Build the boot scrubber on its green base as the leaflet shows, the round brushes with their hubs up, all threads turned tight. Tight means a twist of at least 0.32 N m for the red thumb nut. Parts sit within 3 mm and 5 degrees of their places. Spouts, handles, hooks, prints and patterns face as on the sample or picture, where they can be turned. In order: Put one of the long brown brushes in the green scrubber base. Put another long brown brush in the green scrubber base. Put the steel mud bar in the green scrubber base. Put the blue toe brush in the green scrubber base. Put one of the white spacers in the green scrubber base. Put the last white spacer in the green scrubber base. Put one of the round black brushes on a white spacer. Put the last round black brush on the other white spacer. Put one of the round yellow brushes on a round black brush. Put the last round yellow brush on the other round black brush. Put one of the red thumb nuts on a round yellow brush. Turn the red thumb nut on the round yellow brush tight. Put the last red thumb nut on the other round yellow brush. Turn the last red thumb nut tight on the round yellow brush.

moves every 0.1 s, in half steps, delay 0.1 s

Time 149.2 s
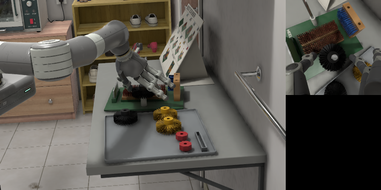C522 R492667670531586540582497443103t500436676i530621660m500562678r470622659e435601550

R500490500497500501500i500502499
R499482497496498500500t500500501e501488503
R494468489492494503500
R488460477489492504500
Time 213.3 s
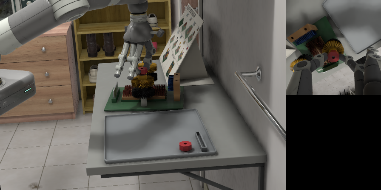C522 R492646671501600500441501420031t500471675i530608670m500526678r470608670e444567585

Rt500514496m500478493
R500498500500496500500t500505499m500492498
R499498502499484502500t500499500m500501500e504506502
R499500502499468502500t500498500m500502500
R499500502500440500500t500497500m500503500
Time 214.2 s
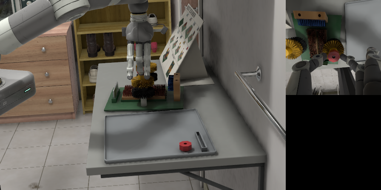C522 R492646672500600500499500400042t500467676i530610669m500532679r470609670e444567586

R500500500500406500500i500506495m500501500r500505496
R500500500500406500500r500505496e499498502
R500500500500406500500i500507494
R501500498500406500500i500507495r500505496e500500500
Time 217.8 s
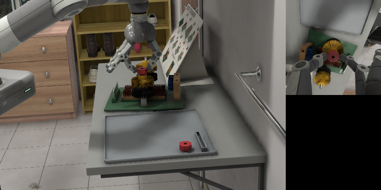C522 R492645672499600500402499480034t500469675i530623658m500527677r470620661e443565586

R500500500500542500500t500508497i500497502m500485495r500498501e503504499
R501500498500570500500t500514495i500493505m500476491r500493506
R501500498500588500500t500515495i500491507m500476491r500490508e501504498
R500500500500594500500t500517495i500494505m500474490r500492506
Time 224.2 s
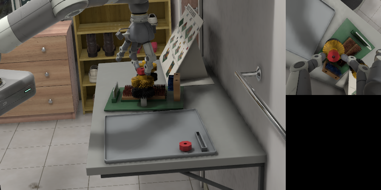C522 R492646671500600500439500579047t500464676i530625657m500534678r470625656e443565586

R500500500500406500500
R500500500500406500500e500500500
R500500500500414500500
R500500500500432500500
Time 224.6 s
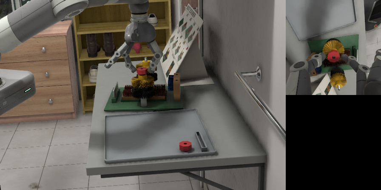C522 R492646672500600500402500518047t500464676i530625657m500534678r470625656e443565587

R500500500500456500500e500500500
R500500500500480500500
hold
hold
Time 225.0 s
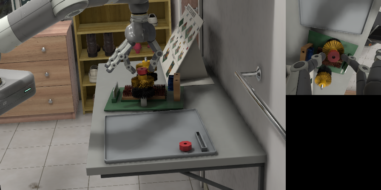C522 R492646672499600500402499482047t500464676i530625657m500534678r470625656e443565587

hold
Rt500507500m500493500
Rt500502500m500496500r500499501
Rt500512497i500496503m500482495r500495504
R498500499501502498500t500504500i500499500m500495500r500500501
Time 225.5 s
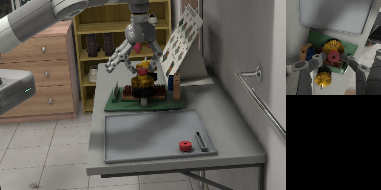C522 R492646672500600500402500482040t500467676i530625657m500530678r470625657e443565587

R498500499501514498500t500503501i500501499m500502501r500501499
R498498499500532500500t500505500i500501500m500490498r500501500
R498500499500560500500t500517494i500496504m500472489r500494505e502502501
R499500502500584500500t500527488i500493506m500458479r500493506
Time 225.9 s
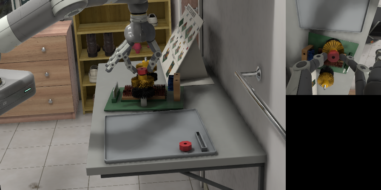C522 R492646671500600500400500494035t500470676i530625657m500528678r470624657e443564586

R500500500500592500500t500528488i500493506m500459479r500492506e502504501
R500498500500594500500t500529488i500492506m500457479r500492506
R500498500500596500500i500492506r500492506e500502500
R500498500500594500500i500492506r500492505
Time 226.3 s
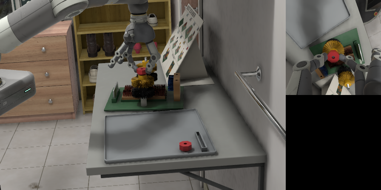C522 R492646671500600500419500558031t500472675i530616664m500526677r470615665e443565586

R500498500500594500500i500492505r500492505e501502498
R498498499500594500500i500493505r500492505
R498498499500594500500r500492505e501502498
R498498499500594500500i500496502r500492504
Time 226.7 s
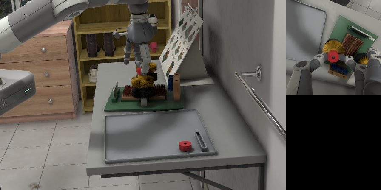C522 R492646671500600500478500598031t500472675i530607671m500526677r470605671e443565586

R498498499500594500500i500502499r500495502e502502501
R498498499500596500500i500502498r500497501
R498498499500596500500i500499500r500496501e502502501
R498498499500596500500
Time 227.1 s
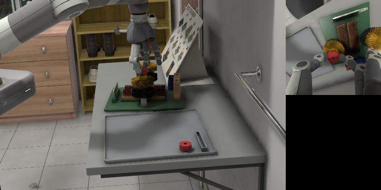C522 R492646671500600500548500588031t500472675i530606671m500526677r470598675e443566586

R500498500500596500500i500495503r500498501e502504501
R498498499499598502500i500495503
R498498499499600502500e502502501
R499500502500588500500
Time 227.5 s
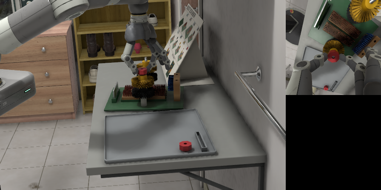C522 R492646671500600500594500534032t500471675i530601674m500527677r470595676e443566586

R501500492500462500500
R499500487
R502500486
R506500481498492499500
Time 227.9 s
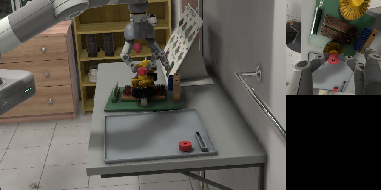C522 R491646674499600501596500530026t500475674i530599675m500524677r470595676e444566587

hold
R500498496500498500500t500523491i500500499m500461481 B500500500
hold
Ri500499500
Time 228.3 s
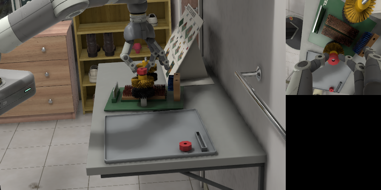C522 R491646674500600501595500532025t500475674i530598675m500524677r470595676e444565587

Ri500496501
R499500497500500500500
hold
hold
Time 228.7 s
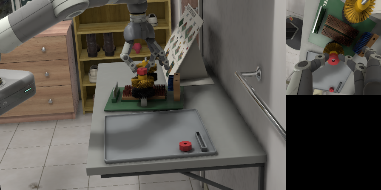C522 R491646674500600501595500531025t500475674i530595676m500524677r470595676e444565587

hold
R500500500500500500500
hold
hold
hold
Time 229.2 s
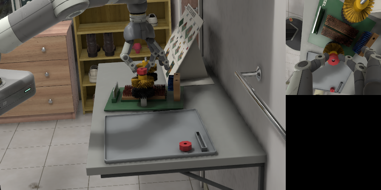C522 R491646674500600501595500530025t500475674i530594676m500524677r470595676e444565587

Rt500518493m500468486
Rt500507498m500487496
Rt500499500m500501500
Rt500498500m500502500
Rt500497500m500503500
R501500498t500496500m500503500
Rt500491500i500513494m500508500r500514493
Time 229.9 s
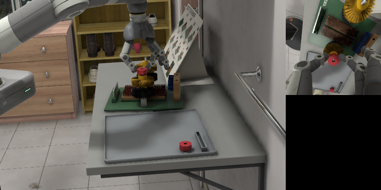C522 R491646674500600501595500531031t500473675i530594676m500527678r470595676e444565587

Rt500492501i500520489r500520489
Rr500523486
Ri500515489r500515489
Rt500498500i500511492r500510492
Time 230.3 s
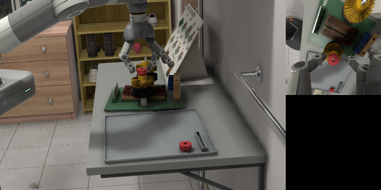C522 R491646674500600501595500531045t500465675i530611667m500534678r470613666e444565587

Rt500498500i500508494r500506495
Ri500505496
Ri500504497r500502498
hold
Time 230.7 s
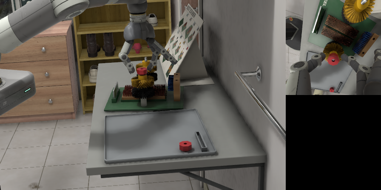C522 R491646674500600501595500531048t500463675i530622659m500535678r470624658e444565587

R499500497
R503500488498492499500r500503497
R507500479497482501500
R508500482497476501500
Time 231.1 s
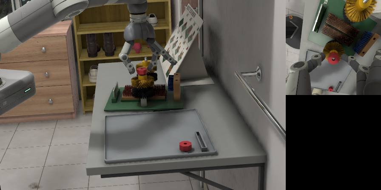C522 R491646672500600500594500535048t500463675i530625657m500535678r470622660e443565587

R505500489498472499500
R503500493498470499500
R503500493500472500500e502504496
R502500495500476500500e502506496
